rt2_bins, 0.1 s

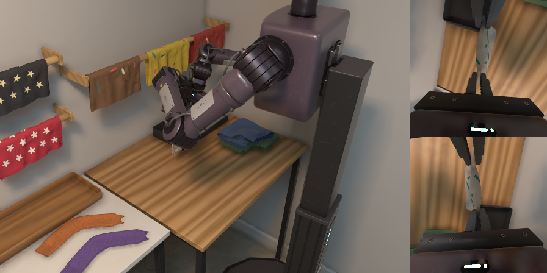R 514 -103 1015, 22 16 -96, 96 12 24, 8. L 499 11 1014, 26 -10 -96, -96 -12 -24, 9. Base. Camera -287 1061 1822, 44 -72 -54, -84 -53 3

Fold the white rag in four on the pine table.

0 136 124 131 128 126 129 240 135 125 131 127 127 132 239 128 128 128
